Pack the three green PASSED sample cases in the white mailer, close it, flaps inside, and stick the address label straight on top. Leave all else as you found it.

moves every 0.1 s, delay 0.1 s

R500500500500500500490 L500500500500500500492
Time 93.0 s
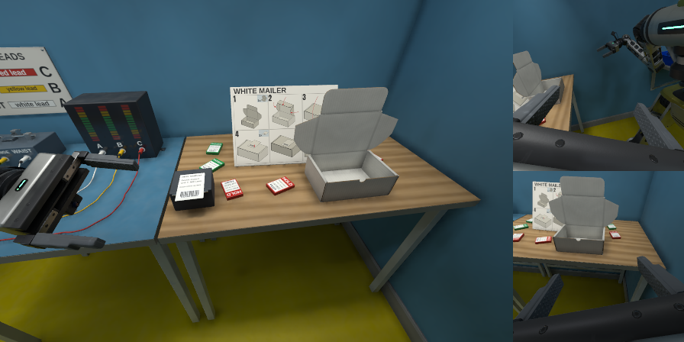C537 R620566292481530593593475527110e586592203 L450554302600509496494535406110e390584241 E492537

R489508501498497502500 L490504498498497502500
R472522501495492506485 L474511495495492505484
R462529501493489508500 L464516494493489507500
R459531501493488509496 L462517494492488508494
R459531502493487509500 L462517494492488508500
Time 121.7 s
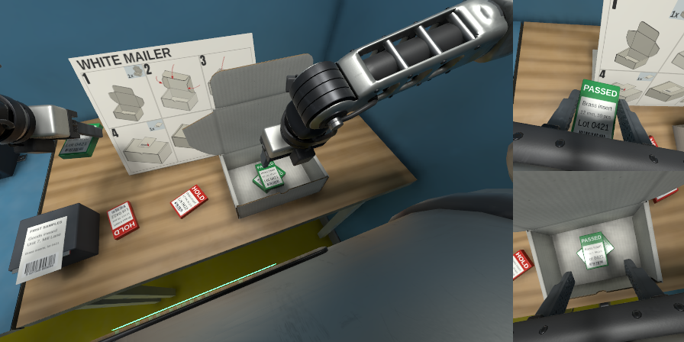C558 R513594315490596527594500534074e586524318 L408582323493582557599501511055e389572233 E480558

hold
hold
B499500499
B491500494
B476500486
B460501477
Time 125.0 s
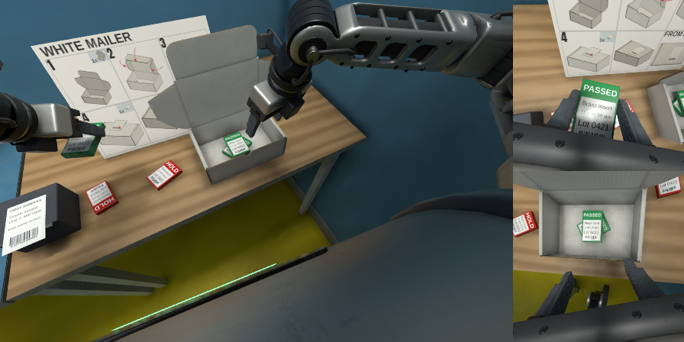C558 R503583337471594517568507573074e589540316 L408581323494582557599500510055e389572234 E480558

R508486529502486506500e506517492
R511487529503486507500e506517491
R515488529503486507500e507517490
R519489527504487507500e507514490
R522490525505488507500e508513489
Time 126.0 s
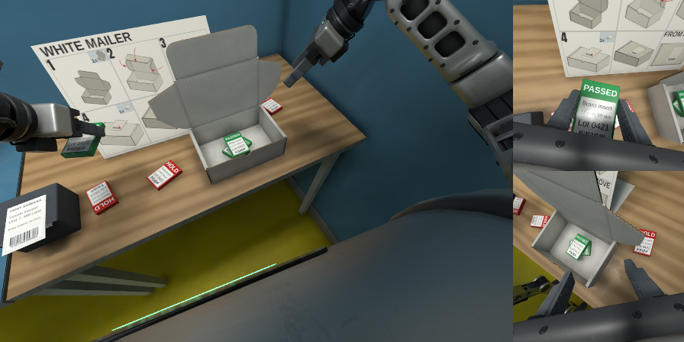C558 R522572363443582512529506595074e597555305 L408581323494582557599500510055e389572234 E480558

R519497510505495504500e504505494
R515497508504497503500e503504495
R511498506503498502500e502503496
R507499503502499501500
hold
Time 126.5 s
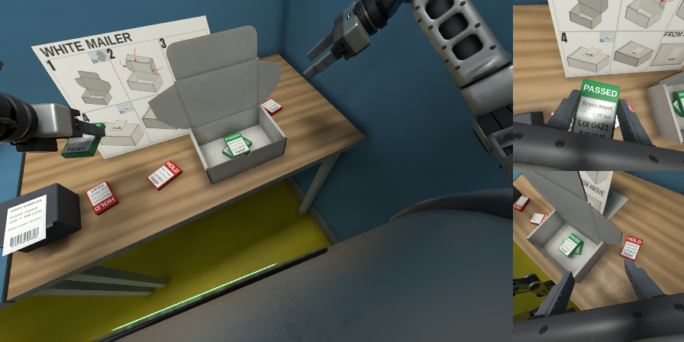C558 R531571368437577514522500597074e598557302 L408582323494582557599500510055e389573234 E480558

hold
hold
Re495507501
Re489515502
Re485518503
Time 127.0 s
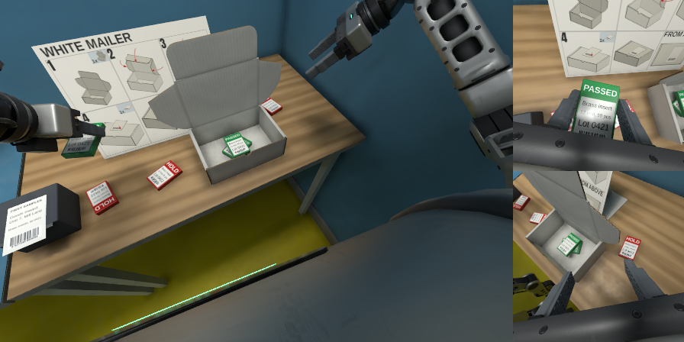C558 R531570368437577514522500597074e596560303 L408581323494582557599500510055e389572234 E480558

Re483518503
Re486513502
hold
hold
hold
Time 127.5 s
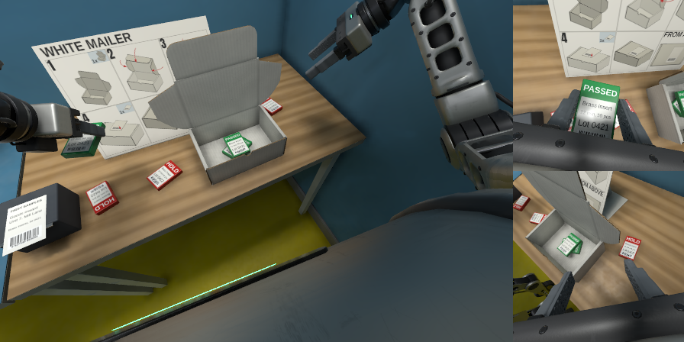C558 R531571368437577514522500597074e591565303 L408582323494582557599500510055e389573234 E480558

R492497509500492499488 L522504497500505500500
R485494517501484497477 L543507493500510500500
R482494518501481496500 L550509494500511500500
R483496516501482496490 L551509497500511500500
R484499515501482496500 L551509500500512500500
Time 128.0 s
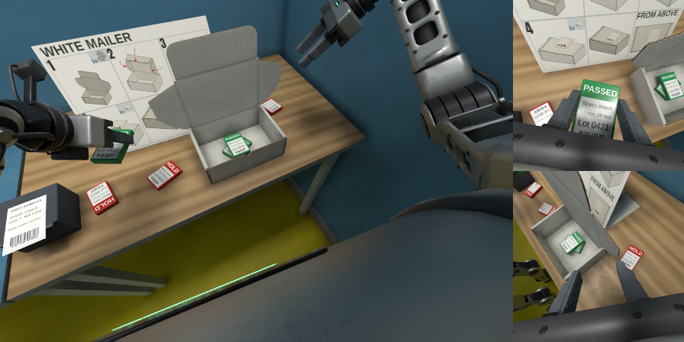C558 R523568376440580497493499600041e579558316 L432586321504582557600501492055e394577237 E480558

R485502515501482495495e472473522 L551509503500512499500
R485503514501483495500 L550510506500512499500
R486503513501483495500 L549510510500512500500
R487505512501482495500 L548510514500511500500
R489506510502484495500 L547510518500511500500
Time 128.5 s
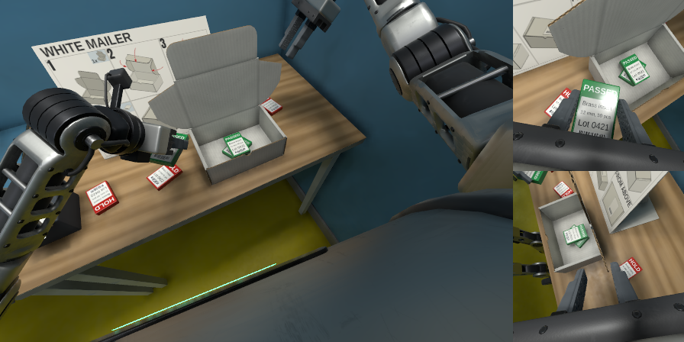C558 R516571383453585479459500591036e560542326 L459591326517582555596500470055e405581249 E480558

R494504506501490497500 L544510522500512500500e527503524
R498502502 L542510525500512499500
L540509529501511499500
L537509533501511500500
L534509535500512500500
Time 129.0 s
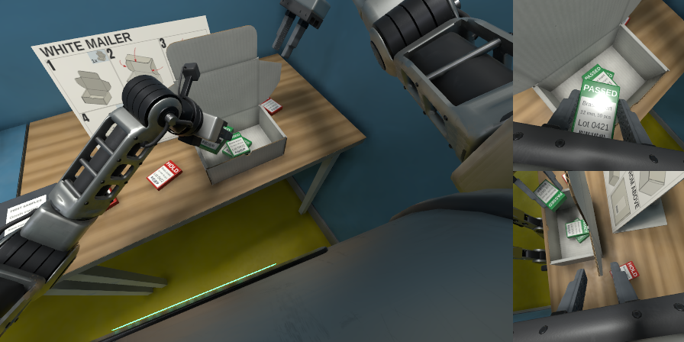C558 R514571384455586477454500589036e553536327 L482597342528582549586500450055e420579263 E480558

L529508534500511499500
L517505522501506499500
hold
L499499501500500500500
L499500500
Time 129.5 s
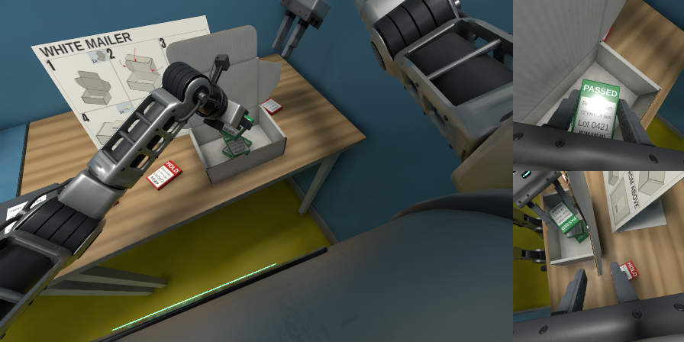C558 R515571384455586477454500589036e554536327 L488599350533582547582500443055e427575270 E480558

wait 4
L499500500
hold
hold
hold
L499517503
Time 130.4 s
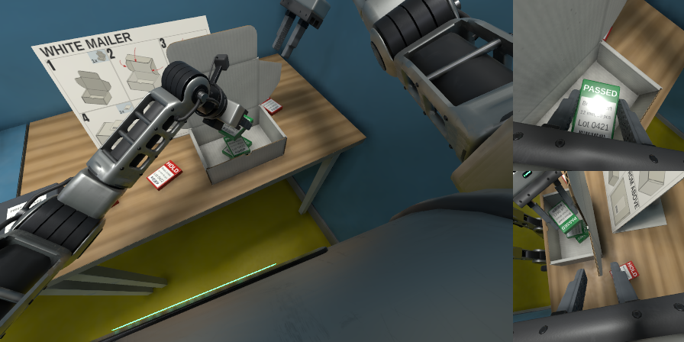C558 R514571384455586477454500589036e553536327 L488600350533582547582500443055e427575270 E480558

L498534506
L498537506
L498532505
L499524503
L500516500500501500500
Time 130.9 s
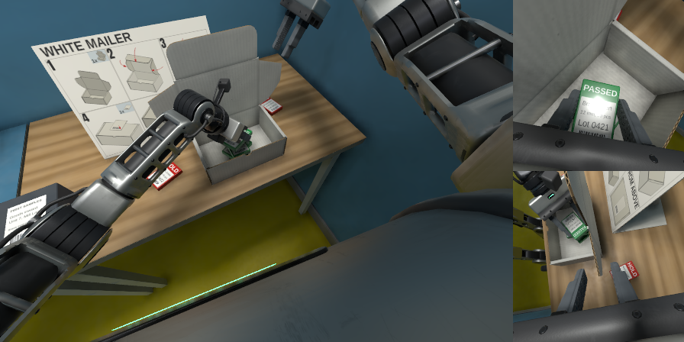C558 R514571384455586477454500589036e553536327 L487617353533582547582500443055e429579267 E480558

L500507500
L499502500500500500519
hold
hold
L500500500
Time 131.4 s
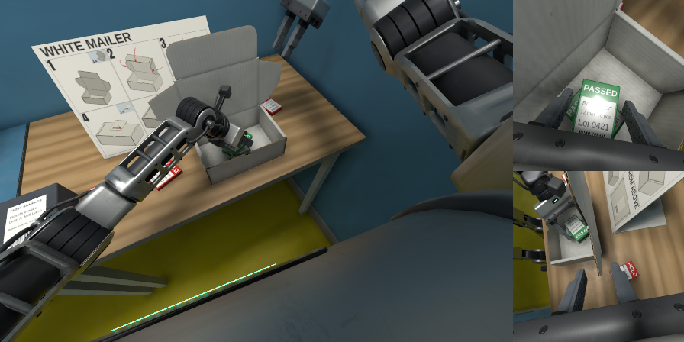C558 R514571384455586477454500589036e553536327 L487618353533582547582500443074e429580267 E480558

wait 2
L502479497e499499501
L502458493500500499496
L495454486501502498500
L486462480501505497492
L475475474502508494500
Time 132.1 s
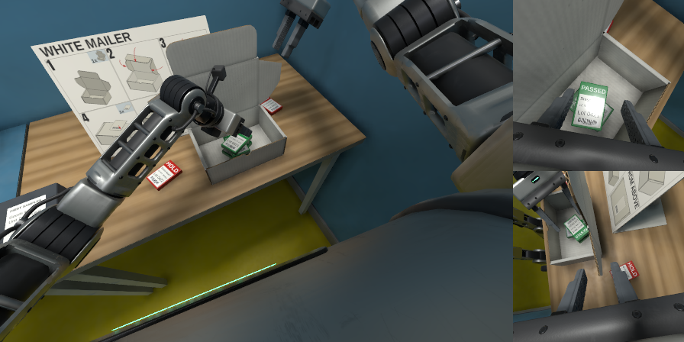C558 R514571384455586477454500589036e553536327 L484600347537580547580498440063e423578266 E480558

L467484471503509492493
L463488470503509491500
L462488472504510490493e465504461
L460489475506510489500e469503459
L458489478507509489493
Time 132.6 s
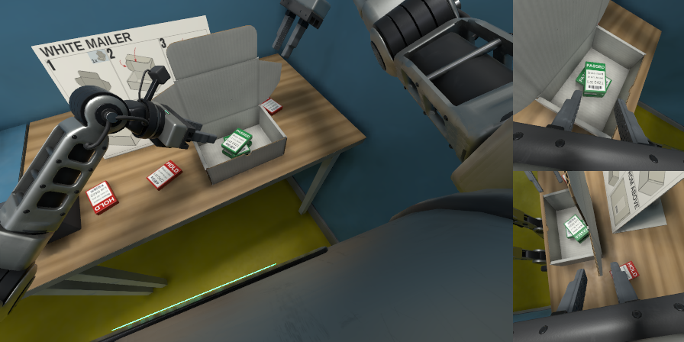C558 R514571384455586477454500589036e553536327 L464592331558568545567491426049e403580246 E480558

L457489483508508488500
L456489488509507488495
L456490495510507488500
L459490504510507488500
L465491515511506488500
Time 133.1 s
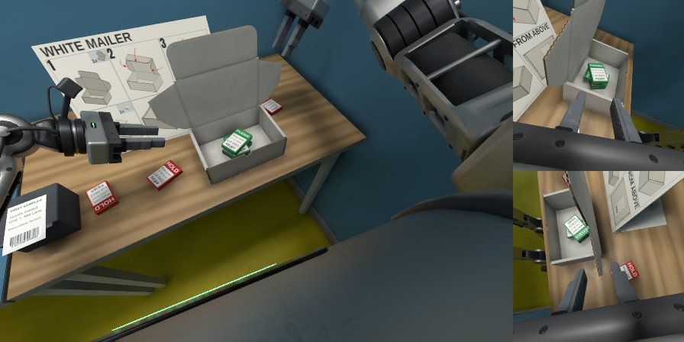C558 R514571384455586477454500589036e554536327 L440586327577545545554492416037e394579232 E480558

L471492524512506489500
L481493532512506489500
L490494534511505490500
L497497521507502495500
L499499507503500499500
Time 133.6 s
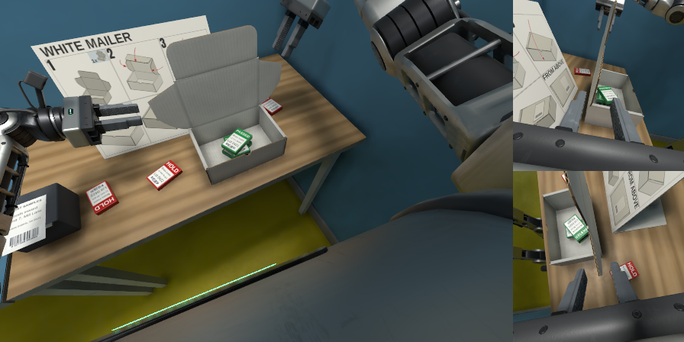C558 R514571384455586477454500589036e553536327 L431583341587521544545500411037e400578247 E480558

L500500500
hold
hold
Le494495499
Le487489497
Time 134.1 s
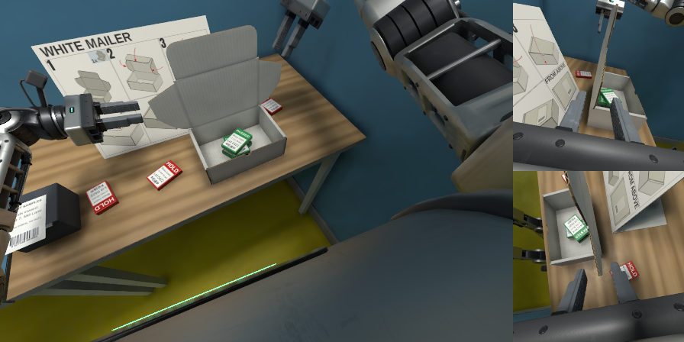C558 R514571384455586477454500589036e553536327 L431583341587521544545500411037e399577247 E480558

Le483485496
Le483484497
Le485484498
Le486484499
Le487483500
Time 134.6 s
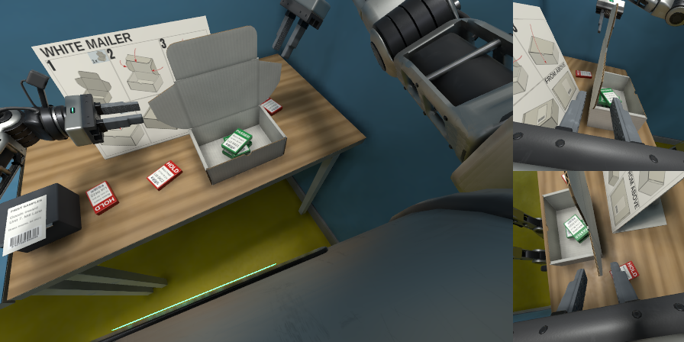C558 R514571384455586477454500589036e553536327 L431583341587521544545500411037e391569245 E480558

Le488483501
Le490484501
Le491483502
Le491481503
hold
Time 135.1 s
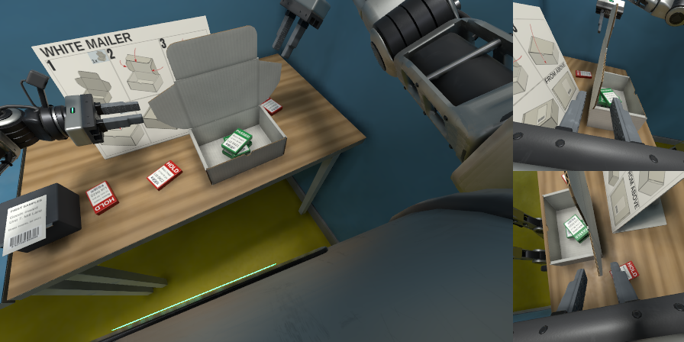C558 R514571384455586477454500589036e553536327 L431583341587521545545500411037e385559246 E480558

hold
hold
R496511496 L512503506
R491522493500501500500 L523505511e507502513
R490524494 L524506512
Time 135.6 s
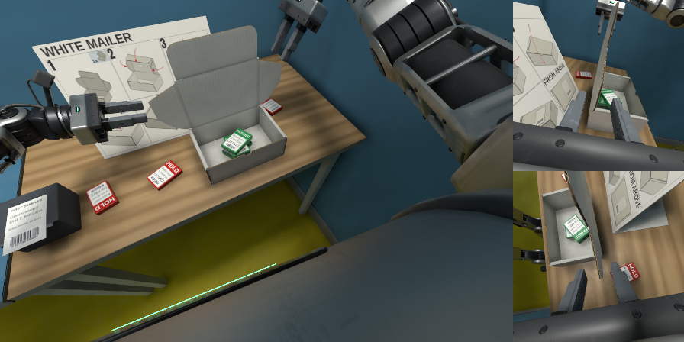C558 R512577382455586477455500589036e555541326 L437584344587521544545500411037e386559248 E480558

R491519496 L518504510500500500500
R491516495 L516504508
R492515496 L515504508
R495510498 L510502505
hold
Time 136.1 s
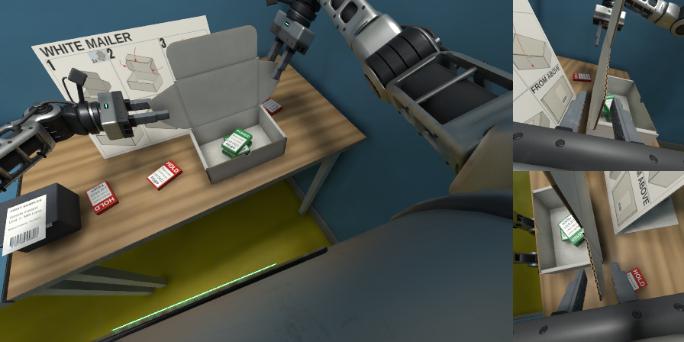C558 R508585380455586477455500589036e555547325 L444586348587521544545500411037e390560253 E480558

L500500500
R500500499500500500464 L500500500500500500463
hold
hold
hold
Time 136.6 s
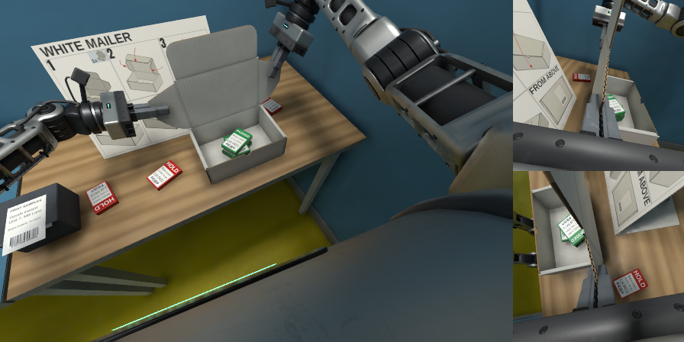C558 R508585380455586477455500589002e555548325 L445586348587521544545500411002e390560253 E480558

hold
hold
R501500499500507500500 L501500498500493500500
R502500496500514500500 L502500496500485500500
R502500494500517500500 L503500495500483500500
R502500495500518499500 L503500495500483500500
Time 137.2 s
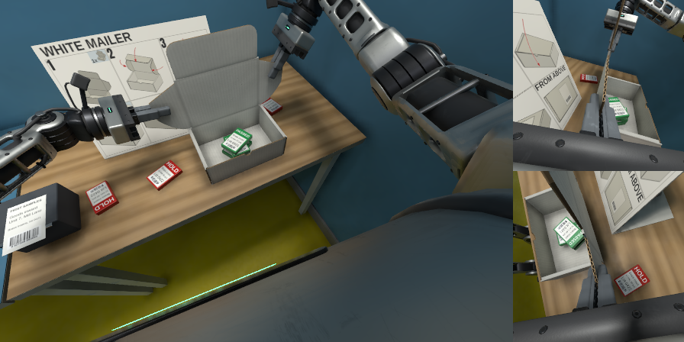C558 R509585379451586487474500597002e563554322 L445586347576521562563500422002e386561245 E480558

R501500495500518499500 L504500496500483500500
R501500495500517500500 L505500496500483500500
R501500495500517500500e512514490 L505500496500483500500
R500500495499517499500 L505500497500484500500
R500500495499517499500 L505500498500484500500
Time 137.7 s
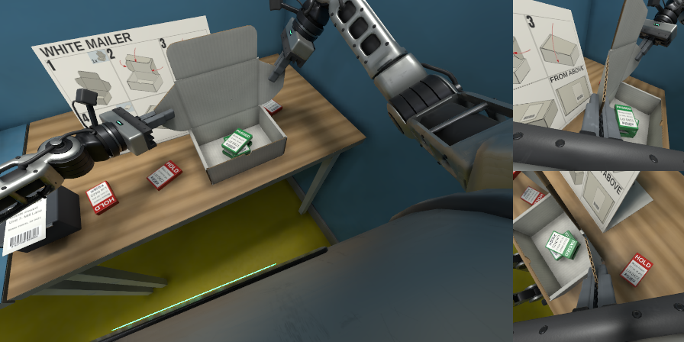C558 R509585376450586503507500600002e571561317 L448586344552521583585500447002e382557240 E480558

R499500494500517500500 L505500498500483500500
R499500494500518500500 L505500499500483500500
R498500495499517499500 L505500499500484500500
R498500495499517499500 L505500500500484500500
R498500495500517500500 L506500500500483500500
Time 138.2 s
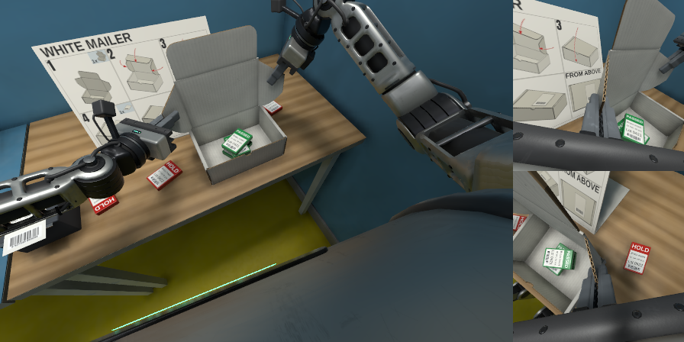C558 R508585373454586520539500592002e577566312 L450586343522521595597500477002e383554247 E480558

R498500495500517500500 L506500500500483500500
R497500496499517500500 L506500501500484500500
R497500496499517500500 L506500502500484500500
R497500495500517500500 L506500501501483500500
R496500496500517500500 L506500502501483500500
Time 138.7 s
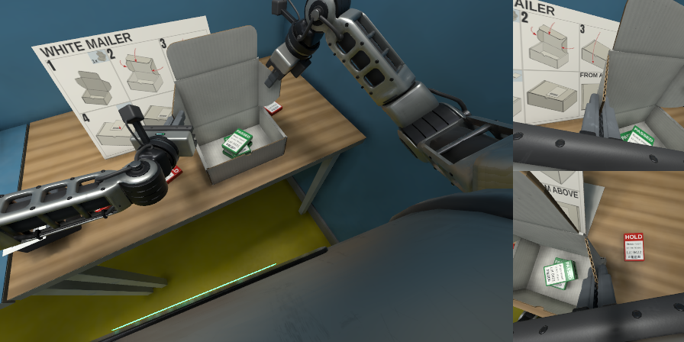C558 R507585371461586533565500576002e577568310 L453586343493521598600500507002e394563256 E480558

R496501496500517500500 L506500502501484500500
R497501494500517500500e492509498 L506502501502484501500
R498502491501516501500 L507503499503483501500
R499504490501516501500 L508505497504483501500
R500506489501515501500 L509507496504485501500
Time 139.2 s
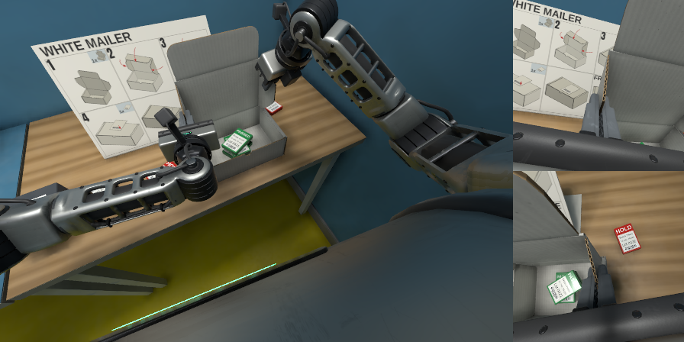C558 R506585367473583548587500549002e575573308 L457586342458515590591500542002e411572265 E480558

R502508489501510501500 L507509494505491502500
R504510489501503501500 L506511492504497502500
R505512489501499501500 L505513491503500502500
R505513489501498500500 L505514492503502502500
R505514490500498500500 L504515492502503502500
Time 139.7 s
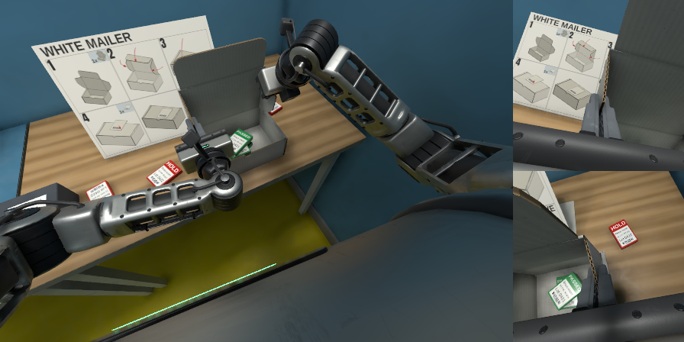C558 R508589362472578556589500545003e580577302 L460590338454501589589499546002e418576265 E480558

R505514491500497500500 L503515493502503502500
R505514493500496500500 L503514494501503502500
R504513495500496500519 L502513496500504502500
R502510497 L501511498
hold
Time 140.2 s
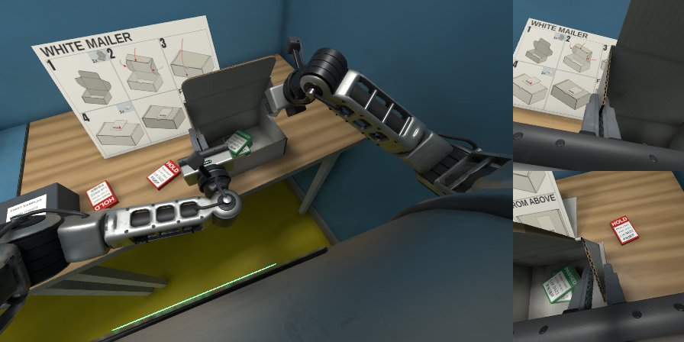C558 R510593359469576557587499549022e586578296 L460593336458493591591501542002e417578263 E480558

L501507500
R501498499
R506486490
R512473482500499499500
R518469485499493499500
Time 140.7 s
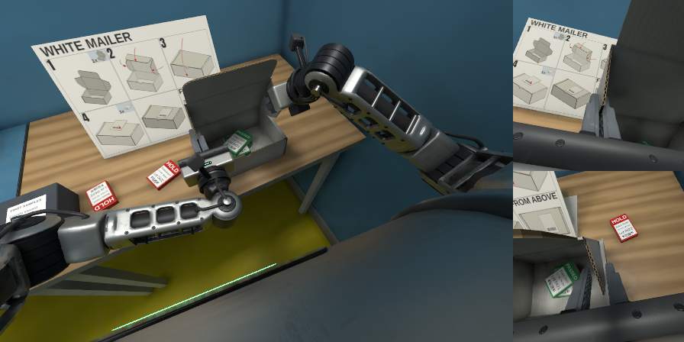C558 R512587354469576556587499549022e589575296 L460593336458494591591501542002e417578263 E480558

R522471494499487498500
R524474501499484497500
R524475504499482497500
R519475505499482498500
R512476504499482498510
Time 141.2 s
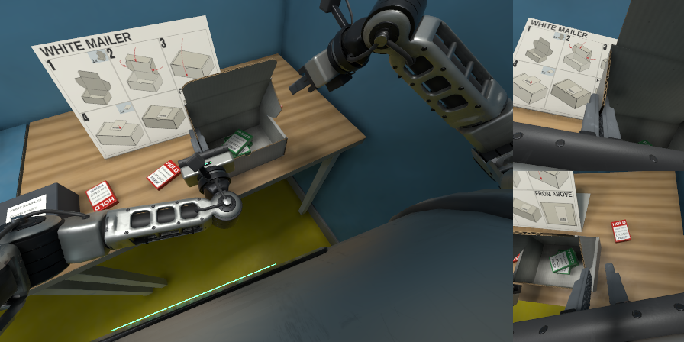C558 R525571354456579542566496575024e602561295 L460593336458494591591501542002e417578263 E480558

R500476503499482498500
R491477502499482497509
R483478501499481497500
R479478500499482497509
R478477499499482498500
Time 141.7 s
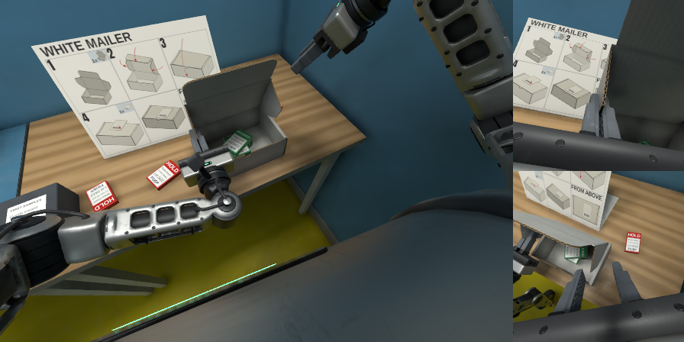C558 R518557354448582524536495593050e594556306 L460593335458494591591501542002e417578263 E480558

R479478500499482498509
R478479500499482497500
R477480500499482497511e475480522
R475484501499482498500e479474519
R474488501499482498500e480475516
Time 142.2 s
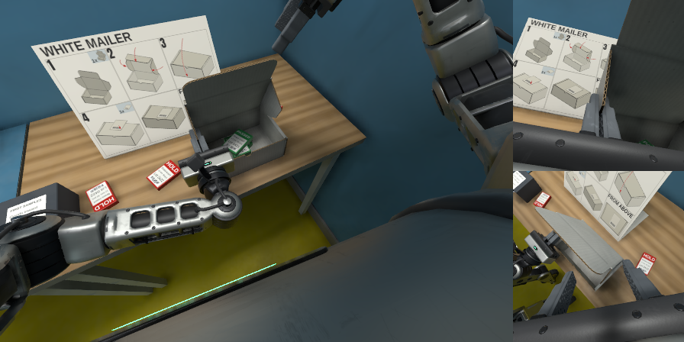C558 R506548354448585505504496600070e580547319 L460593335458494591591501542002e417578263 E480558

R470493502499482498500e475479515
R466500503499482498500e466485515
R461509504499483497500
R457516505500483497500
R454520506500482498500
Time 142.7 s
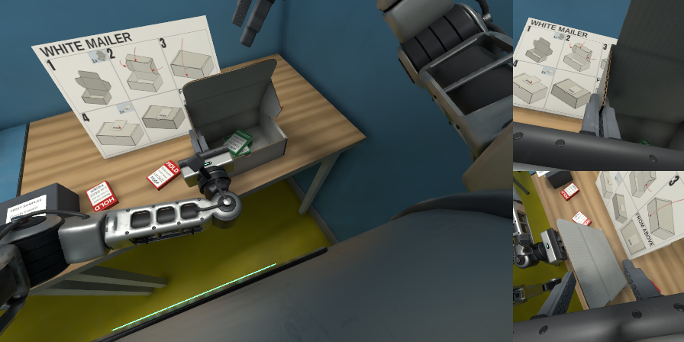C558 R486549356454588486469499595070e561539326 L460593335458494591591501542002e417578263 E480558

R457521506499483498500
R474514503500490499500
R491505501
hold
hold
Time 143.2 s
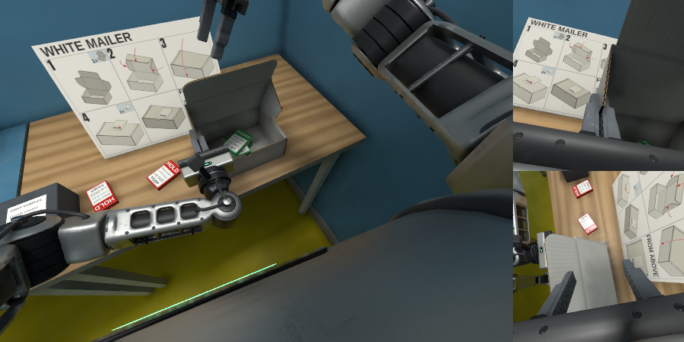C558 R474555357458588479454500589070e547538327 L460593335458494591591501542002e417578263 E480558

hold
hold
R501500502
R500501503
hold
hold
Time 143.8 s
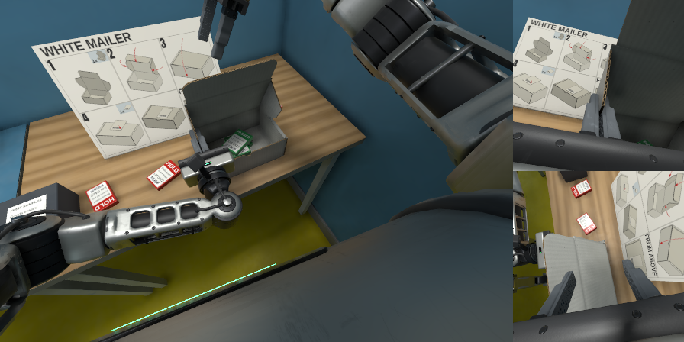C558 R474555358458588479455500589070e547538327 L460593335458494591591501542002e417578263 E480558

R500500500
hold
R503503496
R508508488500502500500
R511512482
R511515481500501500500
R509518483500501500500
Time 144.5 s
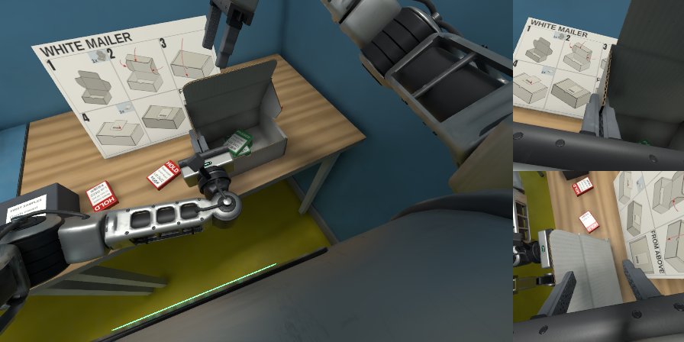C558 R478560351458588480457499590069e555544326 L460593335458494591591501542002e417578263 E480558

R507522486
R505526489
R504529490
R503529493500500500497
R502526497501500500500
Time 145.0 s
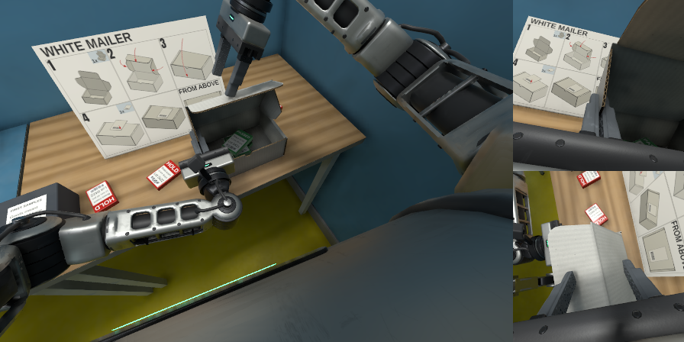C558 R481570344457588480457500590070e563552323 L461594335458494591591501542002e417578263 E480558

R501524499502500501495 L500502502498501499520
R500523500503500501500
R499517501 L504502494
R499509502 L511501477e504510490
R500504502501500500500 L514501469497502499496e501514484
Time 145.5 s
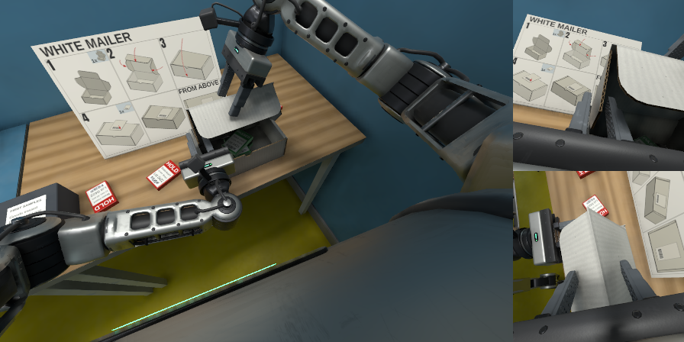C558 R482580343456588482457497590062e565556321 L463595330459496591591501541022e418580261 E480558

R500503501 L510503475495507499500e490507485
L504504485493511498494
L501505492491514498500
L499506495490515498496
L498506496490515498500
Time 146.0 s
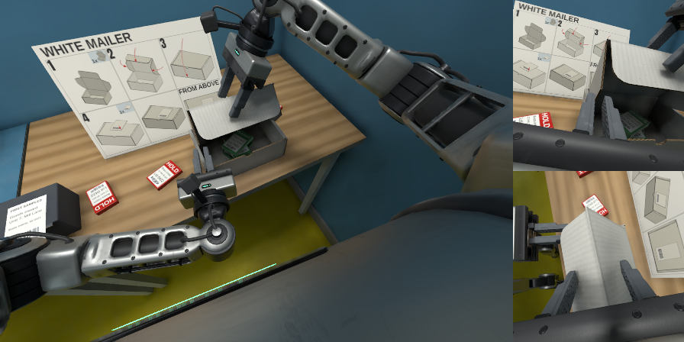C558 R482580343456588483457497590062e566556321 L466596322476509597597503523006e407578255 E480558

L499506496490515498494
L499506495490515497500
L499509495491512498500
L499513497495507499500
L500516500
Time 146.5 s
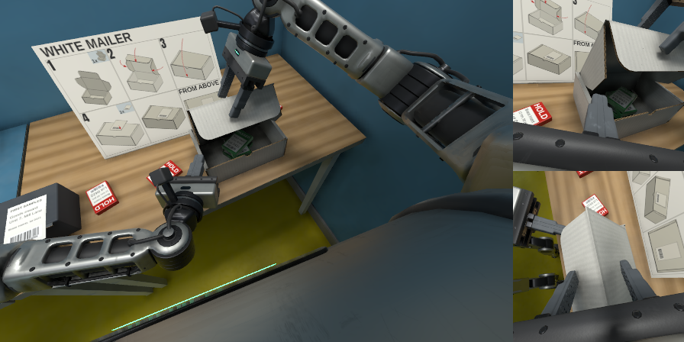C558 R482580343456588483457497590062e566556321 L465601319502527596600500497000e395571250 E480558

L500518500
L500514500499500500500
hold
hold
R501508499507500503486
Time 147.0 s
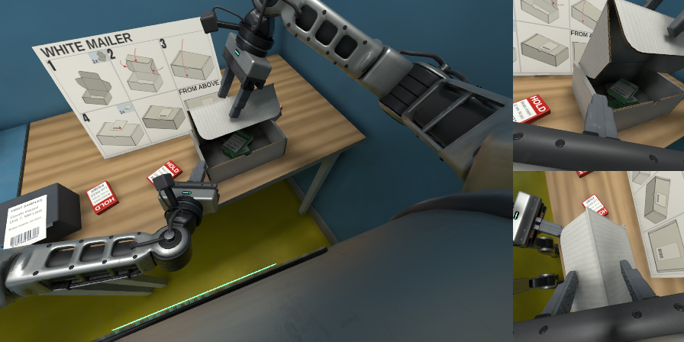C558 R482580343456588483457496590062e566556321 L465605320503526597600500497000e396572249 E480558

R502514496514500506483 L500507499498500500500
R504517493517500508500 L500507499
R504518492517500508496e528517481
R504519492517500508500
R504520492516500507500
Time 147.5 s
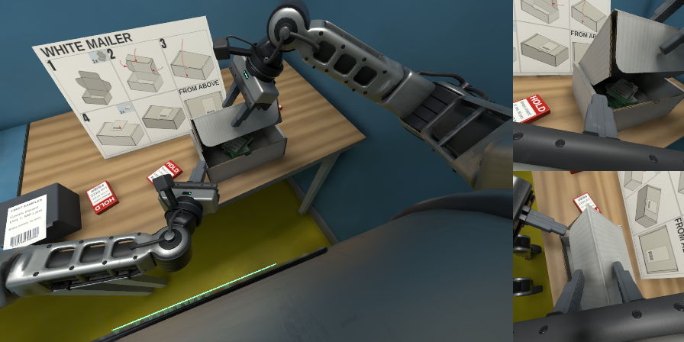C558 R484587339444582509460464584043e580563312 L465605320503525597600500497000e396572249 E480558

R504520493516500507500
R503520494516500508500
R503521495516500508500
R503520495514500506500
R502513497503500501500
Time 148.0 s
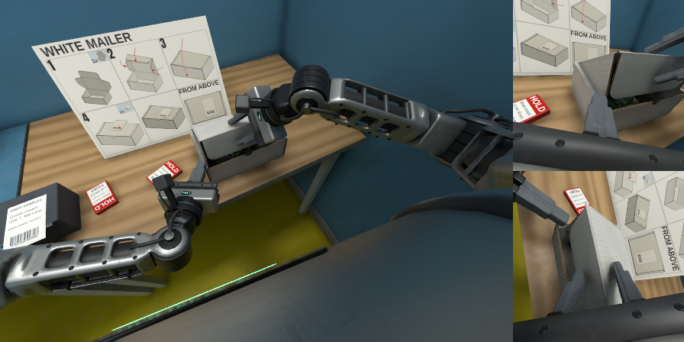C558 R486597334433568531467436569043e592569300 L465605320503525597600500497000e396572249 E480558

R501505499491500495503
R500501500486500492500
R500501499485500492504
R501501498484500493500
R501501498484500493505
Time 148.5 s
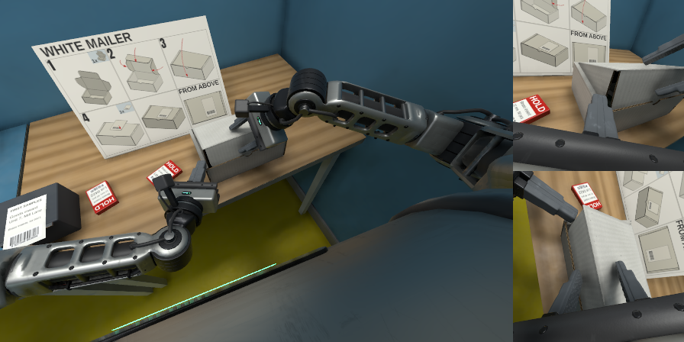C558 R487597333441580514461458582051e587567305 L465605320503525597600500497000e396572249 E480558

R502503497484500492500
R502504496484500492504
R502507495485500493500
R502510494486499493500
R502514495490499495500
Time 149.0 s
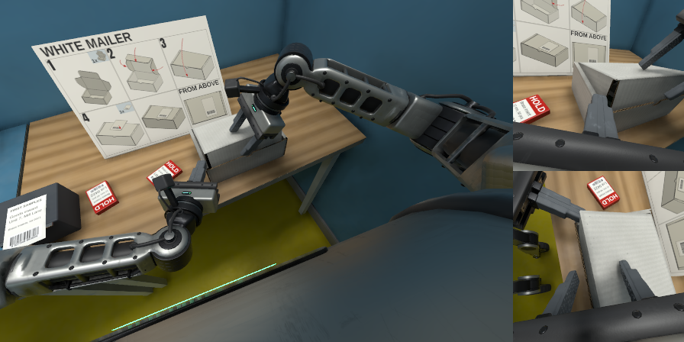C558 R488599331452587492458485589060e580566311 L465605320503525597600500497000e396572249 E480558

R501517497495500497500
R501517498
R501513499
R500508500
hold
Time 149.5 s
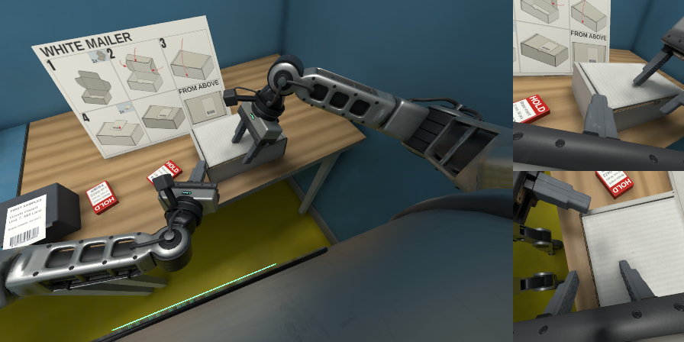C558 R488607329455588486457493590060e579568310 L465605320503525597600500497000e396572249 E480558

hold
R500501501
R500498501 L499505499
R500483502499500500500 L496494495
R501468507499500501474 L494481494498500499500e490488499
R506470523497501504500 L503475505498502494500e494486507
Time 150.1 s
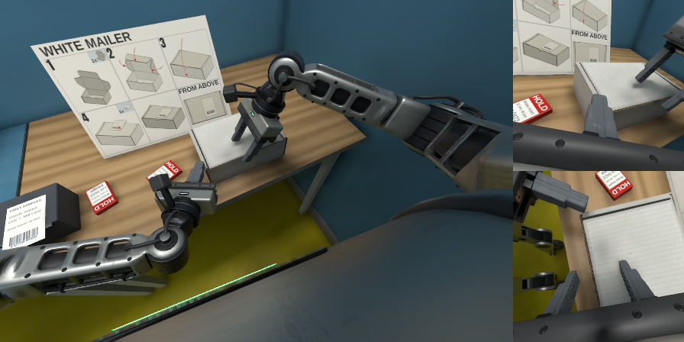C558 R489600330455588485457493590060e579565311 L464601318504527596600499497000e394570248 E480558

R510481540494502507460 L515479518497503489510
R513488550493503508475 L525485527497504485507
R513489551493503509480 L528490529497505483500
R513489551494502509500 L527491527497505482500
R512491548494502508500 L525491525496504482505
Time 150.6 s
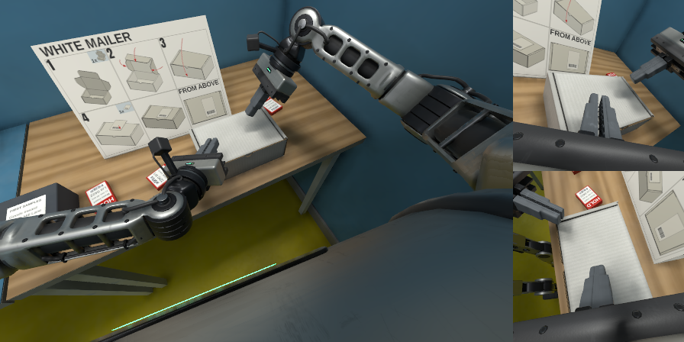C558 R495591356441578477462498592000e575561316 L476593331519530594595471490004e398568257 E480558

R507495529 L523491521496504482500
R502499509499501501500 L520491517497504482500
L517491513497503482500
L514491510496502482504
L510493506496502482500
